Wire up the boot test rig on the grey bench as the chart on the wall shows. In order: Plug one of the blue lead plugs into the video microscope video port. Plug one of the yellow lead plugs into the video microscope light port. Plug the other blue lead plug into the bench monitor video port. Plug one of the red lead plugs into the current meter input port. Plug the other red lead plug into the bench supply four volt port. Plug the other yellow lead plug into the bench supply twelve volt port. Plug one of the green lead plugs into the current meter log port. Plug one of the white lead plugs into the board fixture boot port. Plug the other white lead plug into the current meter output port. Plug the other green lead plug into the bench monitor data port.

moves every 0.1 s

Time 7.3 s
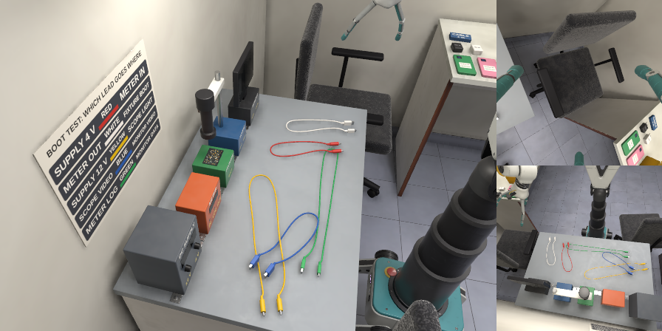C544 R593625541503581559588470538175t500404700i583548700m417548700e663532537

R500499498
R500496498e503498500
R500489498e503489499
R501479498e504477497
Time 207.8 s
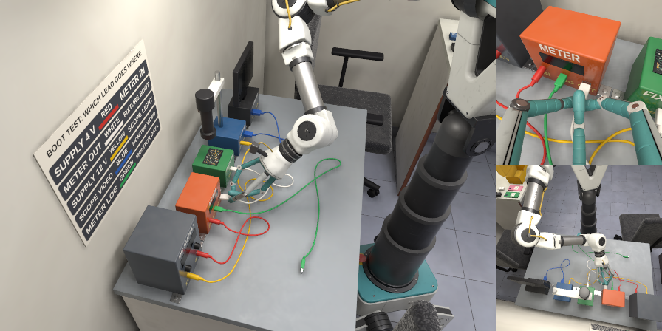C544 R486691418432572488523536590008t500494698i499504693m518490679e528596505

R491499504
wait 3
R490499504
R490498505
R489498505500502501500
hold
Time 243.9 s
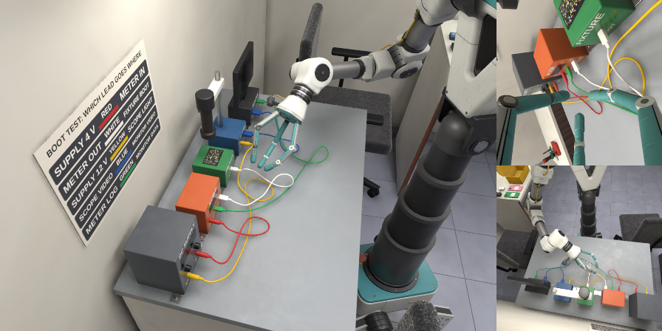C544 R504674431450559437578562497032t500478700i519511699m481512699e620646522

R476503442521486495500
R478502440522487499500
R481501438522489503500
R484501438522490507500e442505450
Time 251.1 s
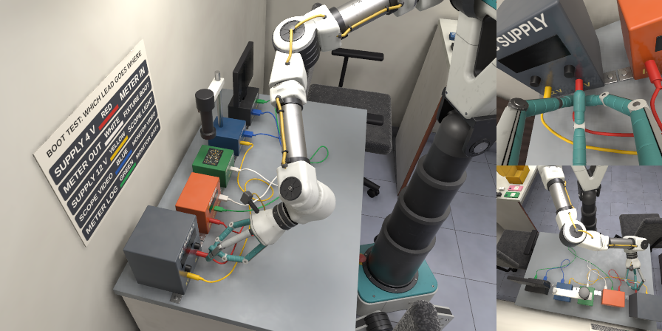C544 R475692373423563490549569553012t500492698i507505697m518490679e526599456

Rt500513496
Rt500511496i488490494
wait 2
R500499500e498495499
R498499500e498494497
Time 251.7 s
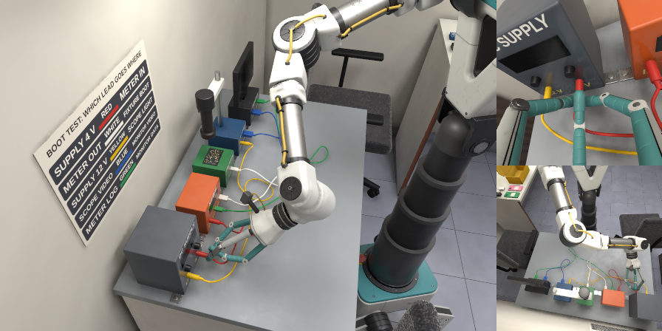C544 R475692373423563490549569553012t500493698i506506697m518490679e526598456

R497499501e497490496
R495499501e497489496
R495499502e497488495
R494499503500500501500e497489495
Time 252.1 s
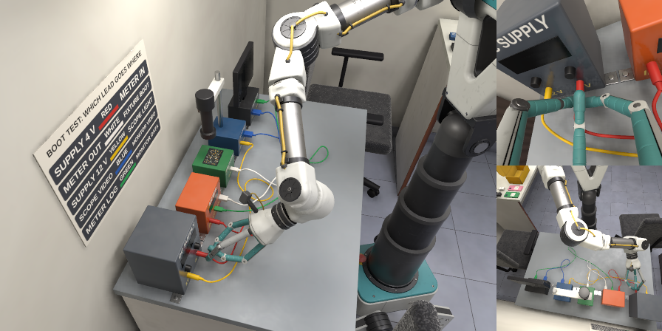C544 R474692373423563489549569553011t500494698i505507697m518490679e525595455

R494499503e497488495
R493499503e498490495
hold
hold
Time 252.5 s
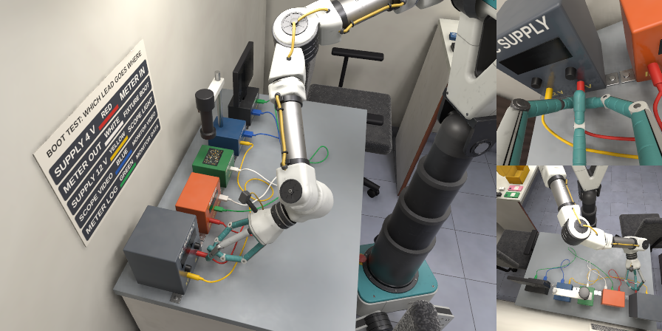C544 R474692373423562489548570553010t500496697i505509697m518490679e524592453

Rt500507498
Ri491486494
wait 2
R493499504
R492499505
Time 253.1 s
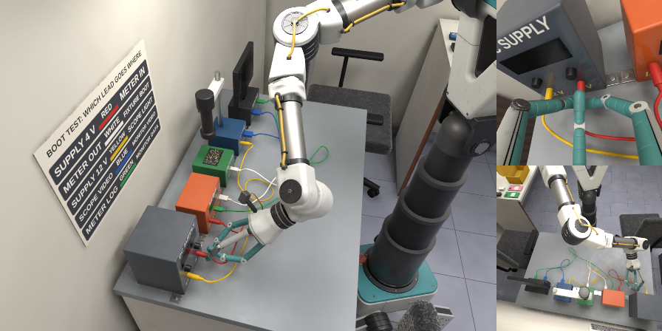C544 R474692373423563489548569553010t500496697i505509696m518490679e524592452

R490499505
R490499506
R489498507
R488498507
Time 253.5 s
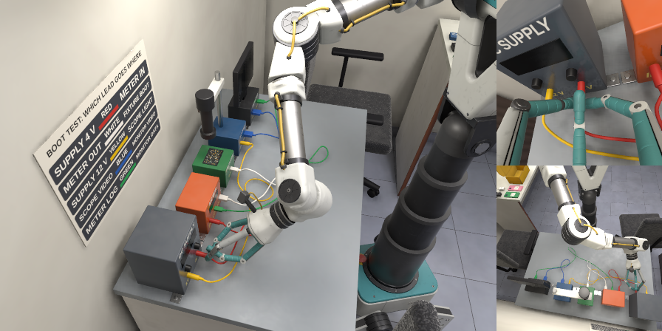C544 R473692373423563488548569553010t500496697i505509696m518490679e524592453

hold
R488499507
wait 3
R492499506
R495500504
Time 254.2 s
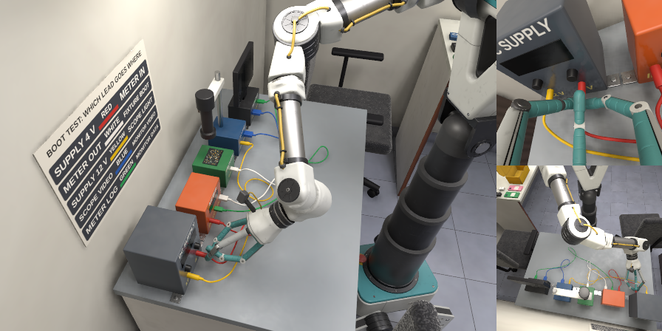C544 R473692373423563488548569553010t500497696i505509696m518490679e524591453

R497500503
R499500501
R501500500
R502500500
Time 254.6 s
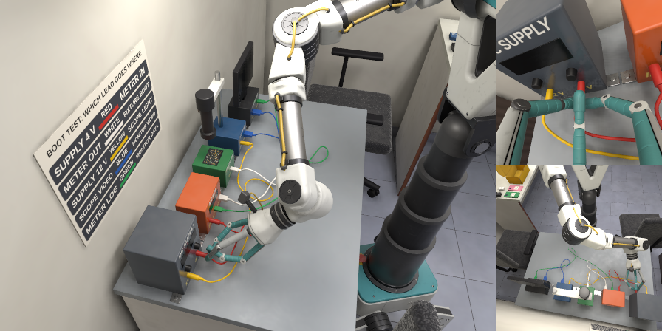C544 R474692373423562489548569553010t500496697i505508696m518490679e524592452

hold
R501499500
hold
Rt500507498
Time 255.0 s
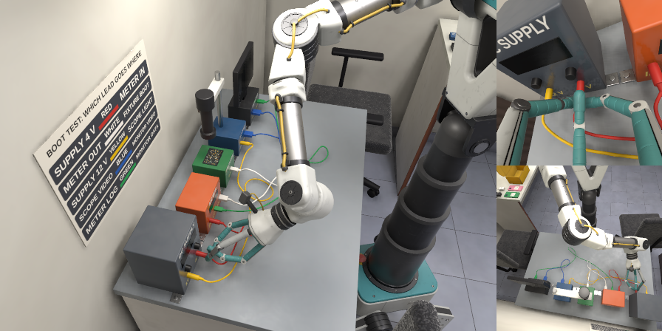C544 R474692373422562489548570553010t500495697i505507696m518490679e524592452

Rt500506498
hold
hold
Rt500495498i506503498
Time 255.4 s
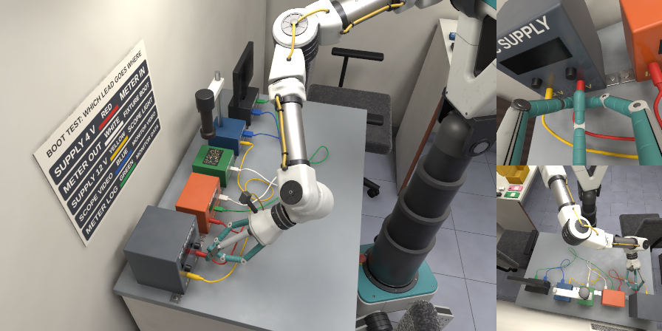C544 R474692373422562489548570553010t500495698i505506696m518490679e524592452

hold
Rt500495498i505504498
Rt500492500i507505500
Rt500489501i509506501
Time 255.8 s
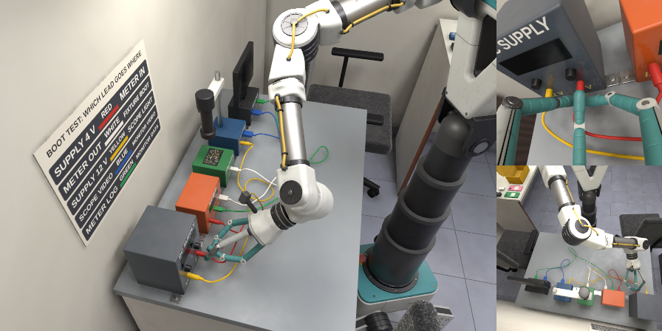C544 R474692373422562489549570553019t500488695i511510694m518490679e524592452

Rt500491503i508503503
Rt500495503i503499503
hold
Rt500499501i500498502
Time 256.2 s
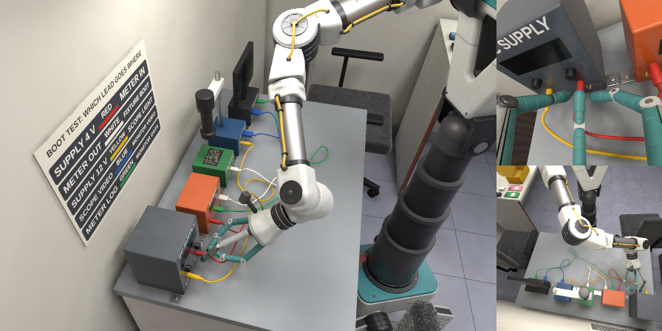C544 R474692373422562489549570553030t500479699i518512697m518490679e524592452

Ri501499502
hold
hold
R507488503t500499500i501500501m462522521
R515476506t500493500i506503500m457525521
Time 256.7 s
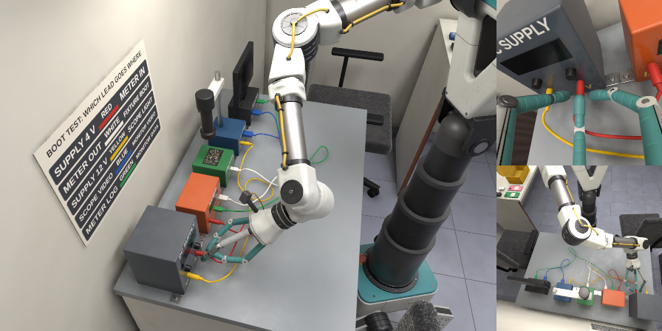C544 R474691373422562489549570553018t500477699i520512699m500500692e524592452

R527462507t500487500i510506500m459523515
R537454505t500484500i514508500m469517504e490471509
R543446501500500500500t500483500i515509500m480511500e491468503
R545443497t500483500i515509500m484509500
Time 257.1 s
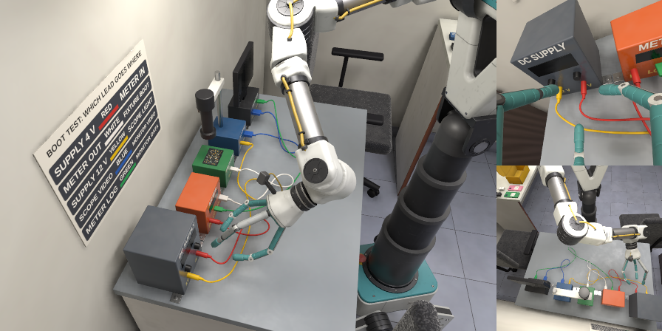C544 R485676375422562489548570553074t500457699i537521699m461522699e521584455

R546442495t500484500i514508500m488507500
R544443494t500490500
R539449494
R532458495
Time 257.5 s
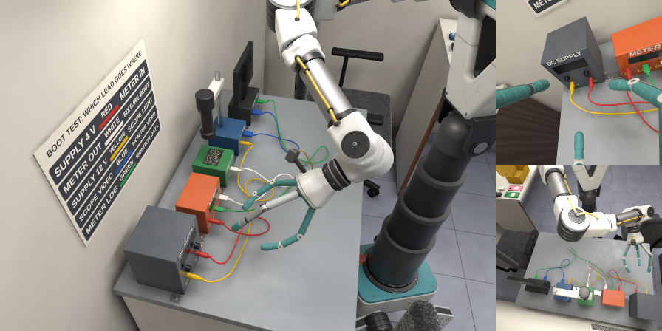C544 R499659373423562489548570553098t500444699i548528699m452528699e520575454

R521473497
hold
hold
hold
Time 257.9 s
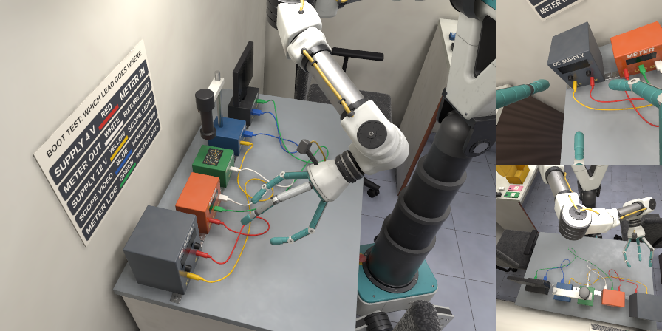C544 R502654373423562489549570553098t500444699i548528699m452528699e520572452

hold
hold
hold
hold
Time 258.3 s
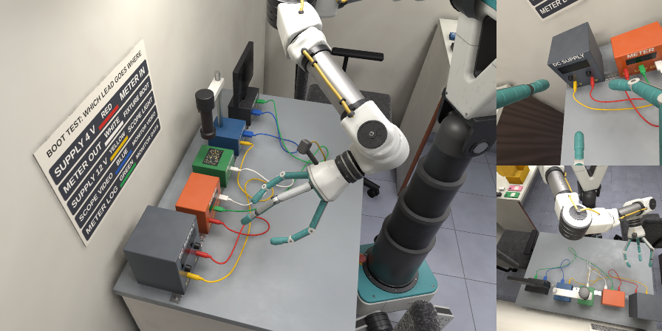C544 R502654373423562489549570553098t500444699i548528699m452528699e520572452

hold
hold
hold
hold
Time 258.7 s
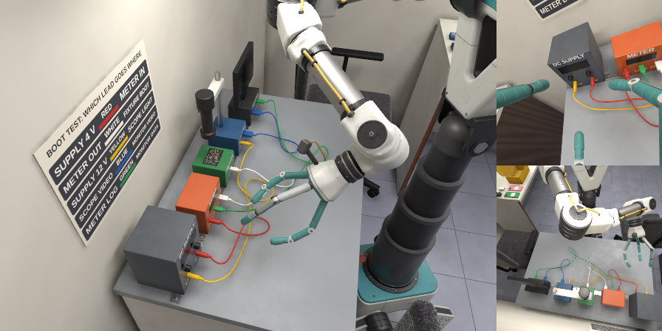C544 R502654373423562489549570553098t500444699i548528699m452528699e520572452

done
